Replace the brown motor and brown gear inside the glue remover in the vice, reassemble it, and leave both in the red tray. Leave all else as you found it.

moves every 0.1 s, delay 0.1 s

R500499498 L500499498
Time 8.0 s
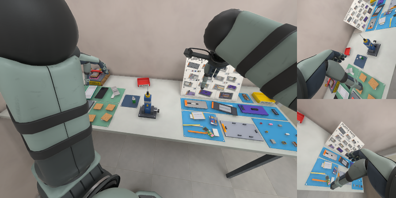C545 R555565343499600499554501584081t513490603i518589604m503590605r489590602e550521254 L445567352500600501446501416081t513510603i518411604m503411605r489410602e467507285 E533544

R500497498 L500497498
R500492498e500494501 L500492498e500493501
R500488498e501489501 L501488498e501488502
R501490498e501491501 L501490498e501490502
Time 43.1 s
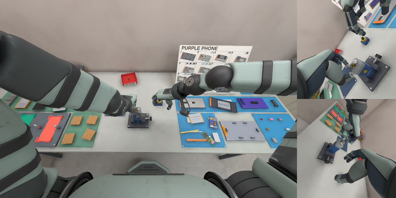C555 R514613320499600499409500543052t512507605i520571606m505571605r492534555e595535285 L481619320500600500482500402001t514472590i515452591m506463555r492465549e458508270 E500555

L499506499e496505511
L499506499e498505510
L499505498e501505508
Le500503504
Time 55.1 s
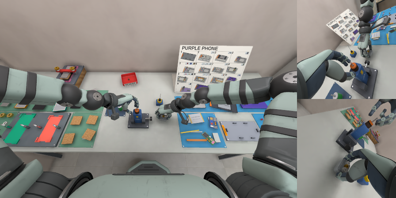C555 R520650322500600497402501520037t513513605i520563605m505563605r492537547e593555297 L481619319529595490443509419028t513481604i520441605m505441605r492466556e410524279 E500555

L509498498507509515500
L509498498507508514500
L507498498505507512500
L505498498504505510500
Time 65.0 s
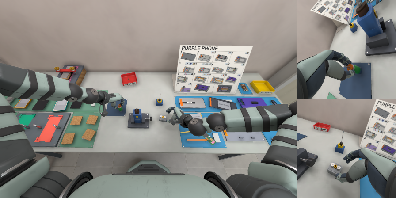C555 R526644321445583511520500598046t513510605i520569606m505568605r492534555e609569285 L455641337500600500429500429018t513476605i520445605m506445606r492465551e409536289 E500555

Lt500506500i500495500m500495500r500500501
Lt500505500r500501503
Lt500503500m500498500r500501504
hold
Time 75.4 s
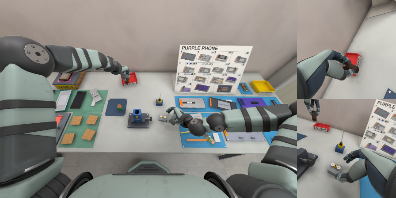C555 R526644321445583511520500598046t513510605i520569606m505568605r492534555e609569284 L462628381500600499470499405016t513473604i520445605m505444605r492464547e434537301 E500555

L486515536501491500500
L490515526501493500500t502476490i498513495m500513494r500499500
L493513516501495500500
L496507507501497500500
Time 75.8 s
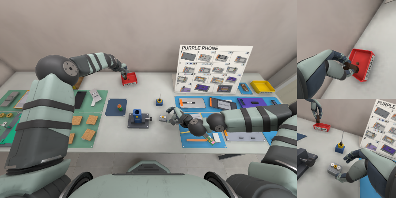C555 R526644321445583511520500598046t513510605i520569606m505568605r492534555e609569284 L457635395500600500481500402016t513473604i521446605m505444605r492464547e439553307 E500555

hold
hold
hold
hold
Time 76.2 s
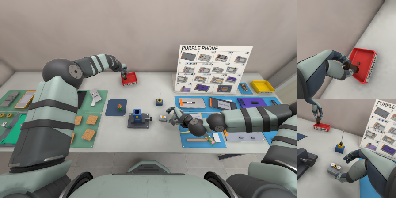C555 R526644321445583511520500598046t513510605i520569606m505568605r492534555e609569284 L457636396500600500483500402016t512473604i521446605m506444605r492463547e440556309 E500555

hold
L500505499
L500510499
L501513499
L501512499
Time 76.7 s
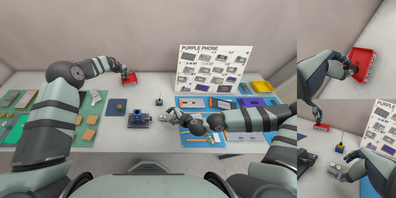C555 R526644321445583511520500598046t513510605i520569606m505568605r492534555e609569284 L457640396500600500483500402016t512473604i521446605m506444605r492463547e440558309 E500555

L501511498
L500508498
L499506498
L499505499t504476490
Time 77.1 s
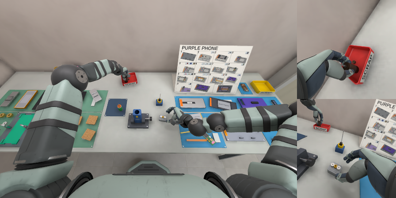C555 R526644321445583511520500598046t513510605i520569606m505568605r492534555e609569284 L457645396500600500483500402016t512473604i521446605m506444605r492463547e440562310 E500555

L500503499
L500501498
hold
hold
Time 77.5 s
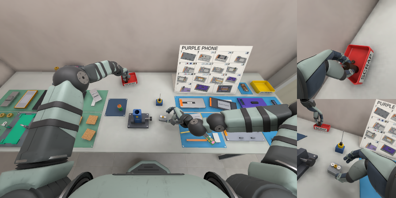C555 R526644321445583511520500598046t513510605i520569606m505568605r492534555e609569284 L457645397500600501483501402016t513474604i521446605m506445605r492463547e441563310 E500555

Lt502481493i498510497m499510496
Lt501493498i499503499m500503499
Lt500501500i500499500m500499500
hold
Li500499500m500499500
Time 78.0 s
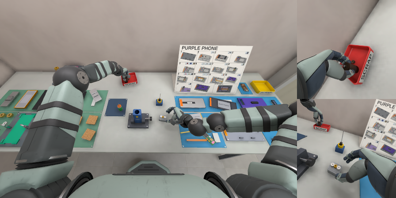C555 R526644321445583511520500598046t513510605i520569606m505568605r492534555e609569284 L457645397500600501483501402019t513476604i521445605m506444605r492463547e441563310 E500555

Lt500500499i500499500m500499500
Lt500502500i500497500m500497500
Lt500508500i500492500m500493500r500501502
Lt500509500m500493500r500501504
Lt500506500i499496500m500496500r500501504
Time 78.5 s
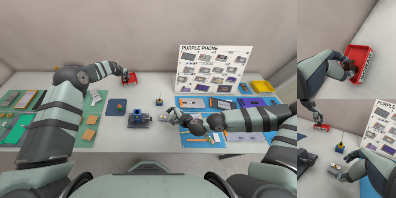C555 R526644321445583511520500598046t513510605i520569606m505568605r492534555e609569284 L457646396500600500483500402025t513478604i521441605m506440605r492464547e441563310 E500555

Lm499500500r500501505
Lm500502500r500501504
L499498499r500501504
L499494499
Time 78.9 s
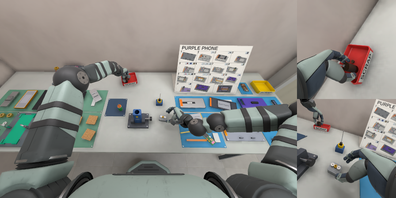C555 R526644321445583511520500598046t513510605i520569606m505568605r492534555e609569284 L457646396500600500483500402035t513484604i520437605m505437605r492465553e441563310 E500555

L499489498
L500488498
L500487497t500499500i500501500m500501500
L500481492500503500500t500497500m500502500
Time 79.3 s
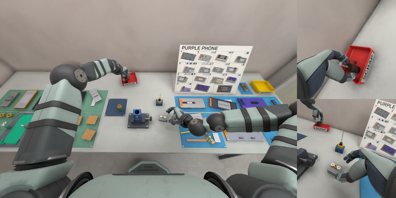C555 R526644321445583511520500598046t513510605i520569606m505568605r492534555e609569284 L457642396500600501483501402034t513484604i520437605m506438605r492466555e440560309 E500555

L499475486500507500500t501488498i499505499m499506498r500500498
L498472472500510500500t500500501i500499500m500501500r500501500
L498472459500512500500t500502500i500500501m500499500
L498476451500513499500r500500501
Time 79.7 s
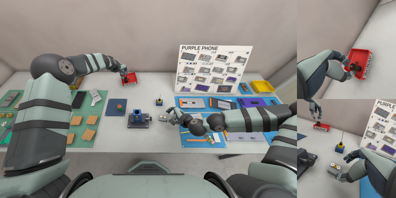C555 R526644321445583511520500598046t513510605i520569606m505568605r492534555e609569284 L457633390500600501474500403024t513477604i519440604m505442604r492466554e436548305 E500555

L498482447500514499500t500502500e474467476
L498487445499514500500e475472475
L498492445499514500500
L498498445499513500500
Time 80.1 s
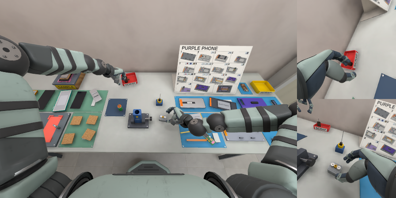C555 R526644321445583511520500598046t513510605i520569606m505568605r492534555e610569284 L457625368500600501455501411031t513482604i520439606m505439605r492466555e425532294 E500555

L499503445500513500500
L499512450500513500500
L498520459499512500500
L498525473499510500500
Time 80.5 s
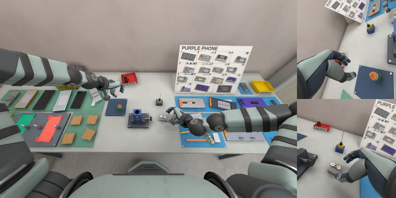C555 R526644321445583511520500598046t513510605i520569606m505568605r492534555e609569285 L456626345500600501438501421031t513482604i520439606m505439605r492466555e417526285 E500555

L499525485500508500500
L500516493
hold
L500500498
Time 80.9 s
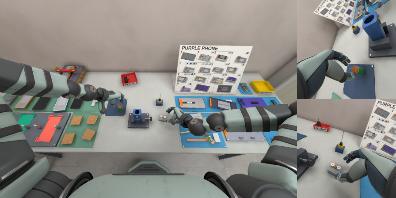C555 R527644321445583511520500598046t513510605i520569606m505568605r492534555e610569284 L456636337500600501430501429031t513482604i520439606m505439605r492466555e413530287 E500555

hold
L500500499t500499500i500502499m500501500
L499505499499500500500t500496500i500503499
L498510498t501488498i500507499m500505499r500500498
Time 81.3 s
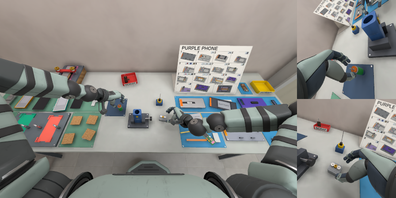C555 R526644321445583511520500598046t513510605i520569606m505568605r492534555e609569285 L456636337500600501430501429031t513482604i520439606m505439605r492466555e413531288 E500555

L498512497t500499500i500500501m500500501r500501500
L499511498t500502500i500499500m500500501r500500501
L500511499i500497500r500500501
L500510499
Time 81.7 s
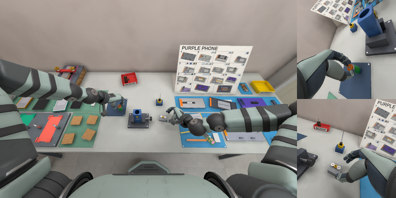C555 R526644321445583511520500598046t513510605i520569606m505568605r492534555e610569285 L455641336500600500430500429024t513478604i520442605m505441605r492467555e413534290 E500555

L500506499
hold
hold
Lt500499500i500501500m500503499
Lt500496500i500504500m500506499
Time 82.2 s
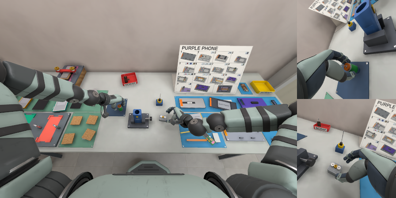C555 R526644321445583511520500598046t513510605i520569606m505568605r492534555e609569285 L455644336500600500430500429027t513480604i520441605m505440606r492466555e413536292 E500555

hold
Lt500496500i500504500m500505500
Lt500501500i500504500m500499500
L500500499i500504500m500499500
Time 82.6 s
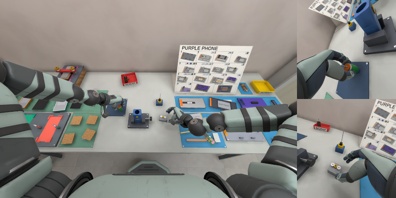C555 R526644321445583511520500598046t513510605i520569606m505568605r492534555e609569285 L455644336500600500430500429020t513478604i520445605m505445605r492466555e413536292 E500555

Li500504500
Lt500495499i500501499m500503499
Lt501488497i499503498m500506498r500500498
Lt501486497i499504499m500507498
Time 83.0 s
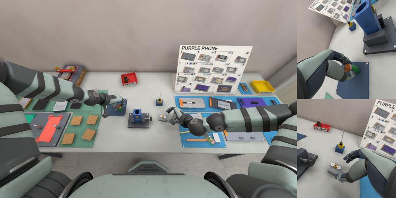C555 R526644321445583511520500598046t513510605i520569606m505568605r492534555e609569285 L455644336500600500430500429020t513478604i520447605m505445605r492466555e413536292 E500555

L500498499i499505499r500500497
L500494499t501486496i499507498m499508497
L500490499t501484495i499509497m499509496r500500498
L500488499r500500498
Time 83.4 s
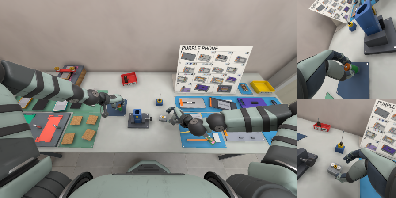C555 R526644321445583511520500598046t513510605i520569606m505568605r492534555e610569284 L456643336500600500430500429017t513476604i520447605m505446605r492466552e413536291 E500555

L500488499t501483495m500510497r500500498
L500492499t502480493i498510497m500510496r500500498
Lt502477492i498511497m500512496r500500498
Lt502475490i498512496m499513494r500500498
